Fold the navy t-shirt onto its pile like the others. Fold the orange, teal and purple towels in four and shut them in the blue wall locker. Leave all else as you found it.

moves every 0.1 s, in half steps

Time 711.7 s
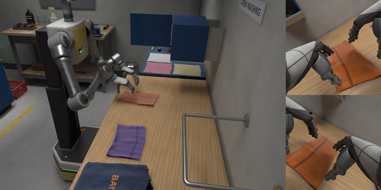C530 R470715624516597517598486486098t509494633i525609635m507608635r488609631e403686538 L477715654507597477406514530099t509506634i524391635m507392636r489391632e397702736

hold
R500500500 L500500500
R504500499 L504500499500502500500
R511500499500500502500 L513500497501502502500
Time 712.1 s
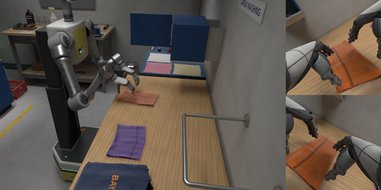C530 R471715624516597517598486486098t509494633i525609635m507608635r488609631e403687539 L478715654507597478406514531099t509506634i524391635m507392636r489391632e397702736

R521502497500502502500 L524502496501502502500
R530506495501504504500 L533506494501504504500
R533510494501504504500 L537510491501504504500
R534512494500504506500 L539512491503504505500
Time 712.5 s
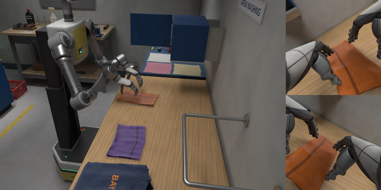C530 R477717622513598517598490483098t509494633i525609635m507608635r488609631e406686540 L485718653503598479406510534099t509506634i524391635m507392636r489391632e405701735

R532516496500504506500 L535516490503504505500
R528518497501504504500 L533518492503504505500
R524520496501506504500 L530520495501504504500
R521522497501506504500e513496505 L526522496501504504500
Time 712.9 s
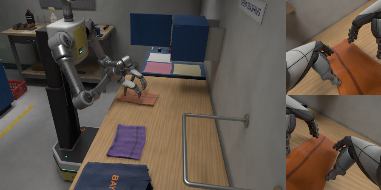C530 R484722621509598517598495480098t509494633i525609635m507608635r488609631e409686542 L492722651498598480407505537099t509506634i524391635m507392636r489391632e413700734

R519526499501504504500 L521526497501504504500
R517532498501502504500 L519532499501502504500
R513534499501502502500 L515536500501502502500
R506536500 L509536498
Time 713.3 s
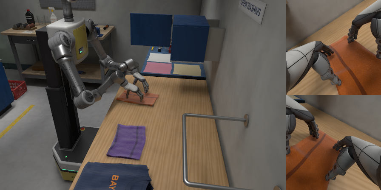C530 R487729621506598518598498478098t509494633i525609635m507608635r488609631e410686543 L496729651495598482408502539099t509506634i524391635m507392636r489391632e416699733

R500534500500502500500 L502534499500502500500
R498528500 L498528500
R498520500 L498518500
R498510500 L498510500
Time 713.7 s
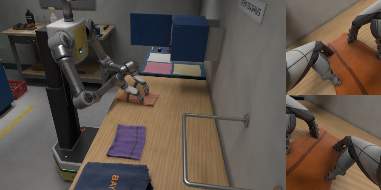C530 R487734621507598518597498477099t509493633i525609635m507608635r488609631e409688545 L497734650495598482408502539099t509506633i524391635m507392635r489390631e415699732

R498506500
L498506501
Rm499501501
hold
Rt501504501i500498500m499497501r500497500 Lt500497500i500503500m500502500r500502500
Rt501506501i500495500m500495500r500495500 Lt501494500i500506500m500505500r500505500
R498504500m500496500r500495500 L498504500
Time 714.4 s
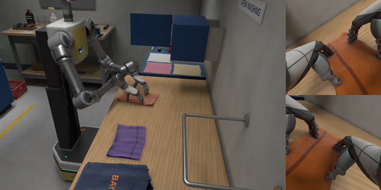C530 R487734621507598518597498477095t509495634i525605636m507607635r488606631e408688545 L497735651495598482408502539094t510505633i524396635m507393635r489393631e415699732

Rt501506500i500496500m500495500r500494500 Lt501492501i500505500m500505500r500505500
Ri500496500m500495500r500494500 Lt501493501i500505500m500506500r500506500
Rt501506500i500496500m500495500r500494500 Lt501493500i500505500
Rt501507501i500496500m499495500r500494500 Li501505500m500506500r500506500
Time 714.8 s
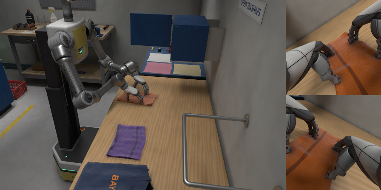C530 R487735621507598518597498477087t510498633i525600636m507603635r489600631e408688545 L497735650495598482408502540084t510500633i524402635m507398635r489397631e415699732

Rt501507501i500495500m499494501r500494500 Lt501493500i501505500m499506500r500506500
Rt501507501i500495500r500494500 Lt501493500i500505500r500506500
Ri500495500m500495500r500494500 Lt501493501i500506500m500506501r500506501
Ri500495500m500495500r500495500 Lt501493501i500506500r500506501
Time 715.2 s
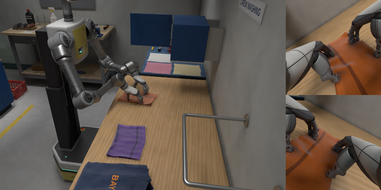C530 R487734621507598518597497477078t511502634i525594635m507599635r489593631e408688545 L497734650495598482408502540073t511495634i525409635m507403635r489403631e415699732

R498504500t501505500i500495500m500495500r500495500 Lt501493500i500505500m500505500r500506500
Ri500495500m500495500r500495500 Lt501495500i500505500m499505500
Rt501505500i500495500m499495500r500495500 Lt501495500i500505500m499505500r499505500
Rt501506500i500495500m499495500r500495500 Lt501494500i500505500m500505500r499505500
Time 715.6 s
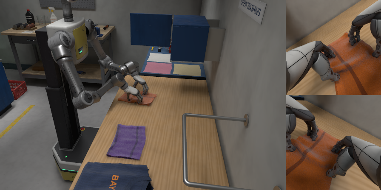C530 R487734621507598518597498477070t511505634i525588635m507594635r489588631e408688545 L497734650495598482408502540064t512492634i525415635m507407635r489408631e415699732

Ri500495500m499495500r500495500 Li500505500m500505500r500505500
Rt501506500i500495500m500495500r500495500 Li500505500m500505500r500505500
Rt501506500i500495500m500495500r500495500 Lt501494500i500505500m499505500r500505500
Rt501507501i500495500m500495501r500495500 Li500505500m499505500r500505500
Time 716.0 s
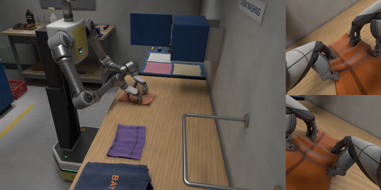C530 R487734621507598518597497478061t512509634i525583636m507589635r489583631e408688545 L497734650495598482408503540055t512487633i525422635m507412635r489413631e415699732

Ri500495500m499495501r500495500 Lt501494500i500505500m499505500r500505500
Rt501506500i500494500m499495500r500495500 Li500505500m500505500r500505500
Ri500494500m499495500r500495500 Lt501495500i500505500m500505500r500505500
Rt501505500i500494500m499495500r500495500 Lt501495501i500505500m500505500r500505500
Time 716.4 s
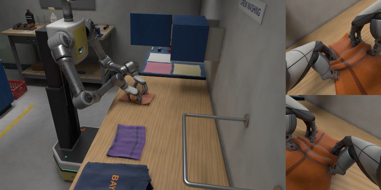C530 R487734621507598518597497478051t512513634i525577636m507584635r489578631e408688545 L497734650495598481408503540046t513484633i525427635m507417635r489418631e415699732

Rt501506500i500494500m499495500r500495500 Li500505500m499505500r500505500
Ri500493499m499495500r500495500 Lt501495500i500505500m499505500r500505500
Rt501506500i500493499m500495500r500495500 Lt501494500i500506500m499505500r500505500
Rt501506500i500493499m500495500r500495500 Lt501494500i500506500m500504500r500505500
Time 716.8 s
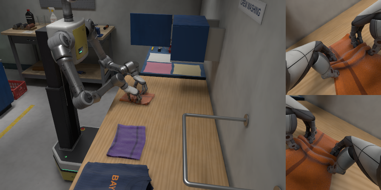C530 R487734621507598518597497478042t513517634i525570635m507579635r489572631e408688545 L497734650495598481408502540037t513481634i525433636m507422635r489423631e415699732

Rt501506500m500495500r500495500 Lt501494500i500506500m500504500r500505500
Rt501506500i499495500m499495500r500495500 Lt501494500i500507499m500504500r500505500
Rt501507500i499495500m499495500r500494500 Lt501494500i499507499m499504500r499505500
Rt501507500i499495500m499495500r500494500 Lt501493500i499507500m499504501r499505500
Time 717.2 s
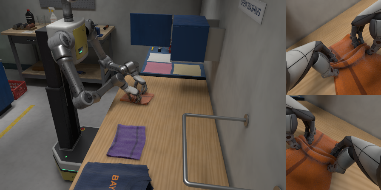C530 R487734622507598518597497478034t514520634i525566636m507574635r489567632e408688545 L497734650495598481408503540029t514478635i525439636m507427635r489428631e415699732

Rt501507500i500493499m500495500r500494500 Lt501493500i499506500m500504501r500505500
Rt501507500i500493499m500495500r500493499 Lt501492500i500508499m500505500r500505500
Rt500502499i500493499m500495500r500493499 Lt501497500i500509498m500506500r500506500
Ri499493499m499495500r500493499 Lm500506500r500506500
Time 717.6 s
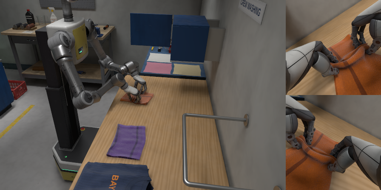C530 R487734622507598518597497478028t514522634i526562636m507570635r489560632e409688545 L497734650495598481408503540022t514476635i526444636m507432636r489433632e415699732

Ri499493499m499495500r500494500 Li499504499m500506500r500506500
Ri499493499m500495500r500494500 Lm500506499r500507499
Ri500493499m500495500r500493499 Lm499506499r500507499
Ri500493499m500494500 Lm499506500r500507499
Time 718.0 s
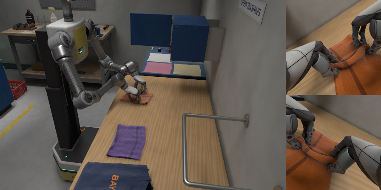C530 R488734621507598518597497477025t514520634i526557636m507565636r489555632e409688545 L497734650495598481408503540019t514476635i526445636m506438635r489439632e416699732

Ri499493498m499494499 Lm500505500r500506500
Rm499494499 Lm500505500r500506499
Ri499497499m500494499 Lm500506499r500507499
Ri499498500m500495500 Lm500506499r500507499
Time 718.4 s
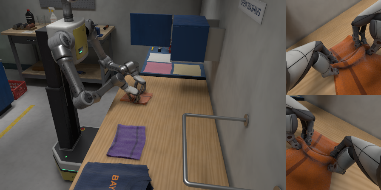C530 R488734621507598518597497477022t514520634i526556636m507561636r489553632e409688545 L497734650495598481408503540017t514477635i526445636m507442636r489444632e416699732

Rt501507500i499497499m500499499 Lt501490499i499504499m500502499
Rt502521497i497489496m499496498 Lt503476495i497511496m499505497
Rt504533492i496483493m499492496 Lt504464489i495518492m499508495
Rt504539487i495480490m499489495 Lt505459485i493521490m499511495r500507497
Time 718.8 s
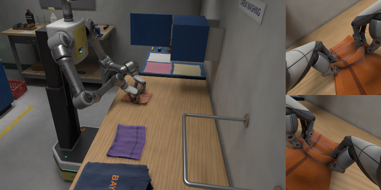C530 R487734622507598518597497477012t515526634i521553635m506557634r489554632e409688545 L497734650495598481408503540011t515472635i525446636m506443635r489445633e416699732

Rt504537487i496479490m500490496r500494497 Lt505461485i494521490
Rt504536487m500491496 Lt505462485
Rt504536487m500491496 Lt505461485m500512495r500507497
Rt504537487m499490496 Lt505461485
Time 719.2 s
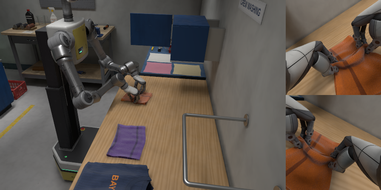C530 R487734622507598518597498477009t515527634i524551635m507555634r488554632e408688545 L497734650495598481408503540010t515471635i525447635m507444636r488447632e415699732

Rt504537487i495482491 Lt505460485m499512494
Rt504538487m498490496 Lt505460484m498512494
Rt504538487m499489496 Lt505460484
Rt504538486m499489495 Lt505460484
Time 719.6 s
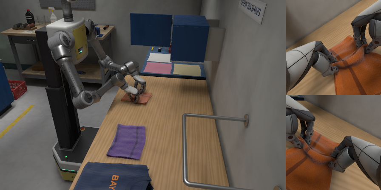C530 R487734622507598518597498477009t515528634i525552635m507555635r488554632e409688545 L497734650495598481408503540009t515471635i525447635m506444636r488448632e415699732

Rt505538486 Lt505460484
Rt505538486 Lt505460484
Rt505538486 Lt505460484
Rt505538486 Lt505460484
Rt505538486 Lt505460484
Rt505538486 Lt505460484
Rt505538486 Lt505460484
Rt505538486 Lt505460484
Rt505538486 Lt505460484
Rt505538486 Lt505460484
Rt505538486 Lt505460484
Rt505538486 Lt505460484
Rt505538486 Lt505460484
Rt505538486 Lt505460484
Rt505538486 Lt505460484
Rt505538486 Lt505460484
Rt505538486 Lt505460484
Rt505538486 Lt505460484
Rt505538486 Lt505460484
Rt505538486 Lt505460484
Rt505538486 Lt505460484
Rt505538486 Lt505460484
Rt505538486 Lt505460484
Rt505538486 Lt505460484
Rt505538486 Lt505460484
Rt505538486 Lt505460484
Rt505538486 Lt505460484
Rt505538486 Lt505460484
Rt505538486 Lt505460484
Rt505538486 Lt505460484
Rt505538486 Lt505460484
Rt505538486 Lt505460484
R499504498t505538486 L499506504t505460484
R499500498t505538486 L499502504t505460484
R499492498t505538486e506494493 L499494504500498498500t505460484
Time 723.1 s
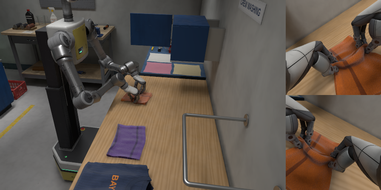C530 R487734622506598518597498477009t515528634i525552635m506555635r488554632e409688545 L497734650495598481408502540009t515471635i525447635m506444636r488448632e416699732

R499480498499498496500t505538486e507492489 L499480504499498496500t505460484
R499468498498498493500t505538486e507490489 L497466503498498493500t505460484
R497458497498498493500t505538486 L497456503498498493500t505460484
R499452498498498493500t505538486 L497452503496496491500t505460485
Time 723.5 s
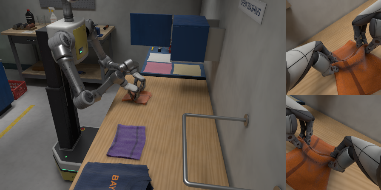C530 R488727621510598518597494478009t515528634i525552635m506555635r488554632e410686543 L497727650499598480408507538009t515471635i526447635m506444636r488448632e415699733

R500452498498498493500t505538486 L499452504496496491500t505460485
R502454499498496493500t505538486 L500454502498498491500t505460485m499513494
R502456499500496494500t505538486 L501454502498498491500t505461485
R504456499500496494500t504538486m500488494e516486492 L501456502496496491500t505461484m500514493
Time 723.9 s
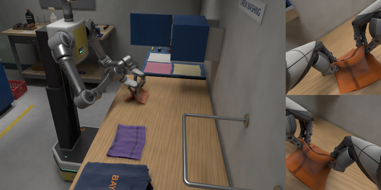C530 R489717621514597517597489481008t515529634i525552635m506555636r488554632e412684542 L497718650506597477408514536009t515470635i526446636m505443637r488448632e414700733

R504458499498496491500t504538486e517484490 L501456504497496489500t505461484
R506460500498496491500t504538486 L501458504495496486500t505461484
R510460500499494489500t505538486 L503460505495496486500t505461484
R512460501499492489500t505538486 L507460506495496486500t505461484
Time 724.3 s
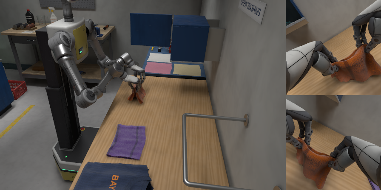C530 R491709621521596517597482484008t515529634i525553635m508555636r488555632e415682540 L498709651515595474408524532008t515469635i526446636m510443637r488448632e413700733

R516462504499492489500t505538486 L513460505498496485500t505461484e503498503
R519462505499494489500t504537486 L515462508498496485500t505461485e505498503
R523462506499494489500t504537485 L516464508495496486500t505461485e504500501
R525462506499492489500t504537485 L518464509495494486500t505461485e502500499
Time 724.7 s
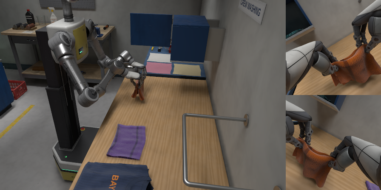C530 R496701622527595517596475489008t515530634i525553635m508555636r488555632e418679539 L503701652526593472410533528008t515468635i526446636m510443637r488448632e413700733

R529464507499492489500t504537485 L522464510496494484500t505462484m496515492e504498499
R532464506499494489500t504537486 L524464510496496484500t505462484e504498499
R531466508499494489500t504537486 L524466512496496484500t505462484
R533468508499492487500t504537486 L524468512495496486500t505462484
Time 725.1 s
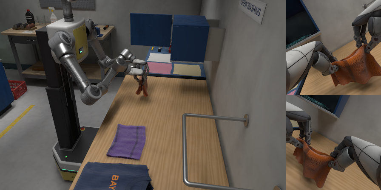C530 R503694624533593517595468493008t515530634i525553635m508555636r488555632e423675540 L509694654536589471413543524008t516468634i526445636m510442638r488447632e414700732

R531472508499494489500t504537486 L524472512495496486500t505462485
R527474507498496491500t504537486 L520478509497496489500t505462485
R517482504500496494500t504537486e517486498 L515484508498498491500t505462485
R510490502t504537485m498487493 L507490504t505462485
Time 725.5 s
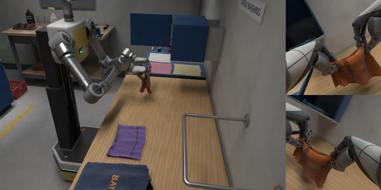C530 R509689625537591518593463496007t515530634i525553635m508555636r488555632e427673540 L513690656542585469416549521008t516467634i526445636m510442638r488447632e415700732

R504494501500498498500t504537485 Lt505462485
Rt504537485 Lt505462484
Rt505537485 Lt505462484
Rt505537485 Lt505462484
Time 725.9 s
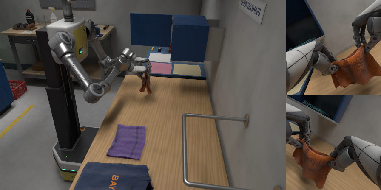C530 R509689625537591518593463496007t515530634i525553635m509555636r488555632e427672540 L513689656542585470416549521008t516467634i526445636m510442638r488447632e415700732

Rt505537485 Lt505462484
Rt505537485 Lt505462484
Rt505537485 Lt505462484
Rt505537485 Lt505462484
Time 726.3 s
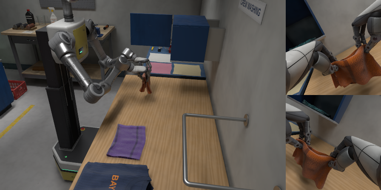C530 R509689625537591518593463496007t515530634i525553635m509555636r488555632e427672540 L513689656542585470416549521008t516467634i526445636m510442638r488447632e415700732

Rt505537485 Lt505462484
Rt505537485 Lt505462484
Rt505537485 Lt505462484
Rt505537485 Lt505462484
Rt505537485 Lt505462484
Rt505537485 Lt505462484
Rt505537485 Lt505462484
Rt505537485 Lt505462484
Rt505537485 Lt505462484 B508500500
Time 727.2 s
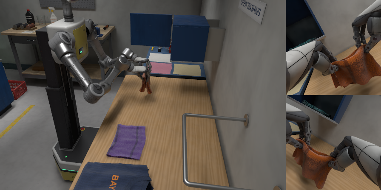C530 R509689625537591518593463496007t515530634i525553635m509555636r488555632e427672540 L513689656542585470416549521008t516467634i526445636m510442638r488447632e415700732

Rt505537485 Lt505462484 B520500500
Rt505537485 Lt505462484 B533501501
Rt505537485 Lt505462484 B539501501
Rt505537485 Lt505462484 B539501501
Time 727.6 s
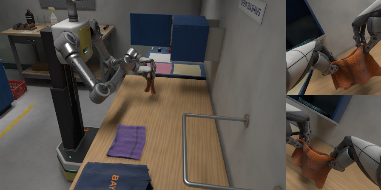C530 R521689624537591518593463497007t515530634i525553635m509555636r488555632e440672539 L525689655542585470416549521008t516467634i526445636m510442638r488447632e427700730

Rt505537485 Lt505462484 B532500500
Rt505537485 L487490503t505462484 B520500500
Rt505537485 Lt505462484
Rt505537485 Lt505462484
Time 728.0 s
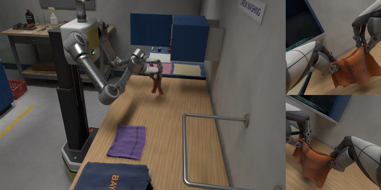C530 R531689623537591518593463497007t515530634i525553635m509555636r488555632e449672537 L535690653542585470416549521008t516467634i526445636m510442638r488447632e436700729

Rt505537485 Lt505462484
Rt505537485 Lt505462484
Rt505537485 Lt505462484
Rt505537485 Lt505462484
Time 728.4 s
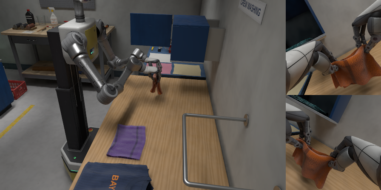C530 R530689623537591518593463497007t515530634i525553635m509555636r488555632e449672537 L534689653542585470416549521008t516467634i526445636m510442638r488447632e436700729

Rt505537485 Lt505462484
Rt505537485 Lt505462484
Rt505537485 Lt505462484
Rt505537485 Lt505462484
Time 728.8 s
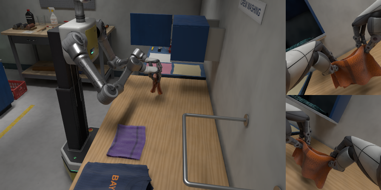C530 R530689623537591518593463497007t515530634i525553635m509555636r488555632e449672537 L534689653542585470416550521008t516467634i526445636m510442638r488447632e436700729

Rt505537485 L500500500500500500500t505462484
Rt505537485 Lt505462484
Rt505537485 Lt505462484
Rt505537485 Lt505462484
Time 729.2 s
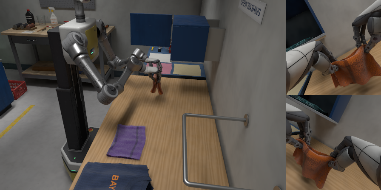C530 R530689623537591518593463497007t515530634i525553635m509555636r488555632e449672537 L534689653542585470415549521008t516467634i526445636m510442638r488447632e436700729

Rt505537485 Lt505462484
Rt505537485 Lt505462484
Rt505537485 Lt505462484
Rt505537485 Lt505462484
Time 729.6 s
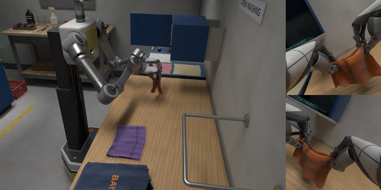C530 R530689623537591518593463497007t515530634i525553635m509555636r488555632e449672537 L534689653542585470415549521008t516467634i526445636m510442638r488447632e436700729

R498496501t505537485 L498494501t505462484
R498490501500500498500t505537485 L498488501499500496500t505462484
R499480504499500496500t505537485 L499480504500500494500t505462484
R498462508498500493500t505537485 L500464510499500489500t505463484
